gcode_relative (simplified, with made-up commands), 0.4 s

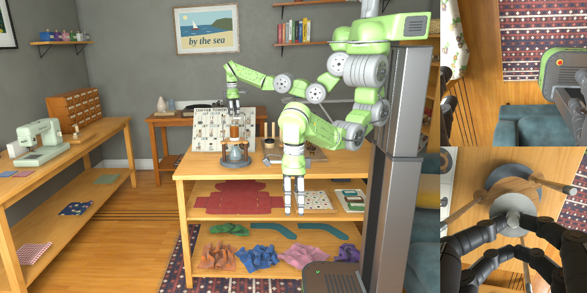R 594 -402 294, -2 0 -100, -31 95 0, 9, tips 19 -13 146, 18 13 146, -18 5 143, -18 -5 143. L 326 476 218, 1 0 -100, 0 -100 0, 126, tips 18 74 147, 18 -74 147, -18 -74 147, -18 74 147. Base. Camera 393 1386 685, 15 -94 -31, -99 -14 -5

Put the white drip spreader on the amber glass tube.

T1 G91 G1 X12.6 Y3.9 Z-30.2 A0.0 B0.1 C0.1 S0.0
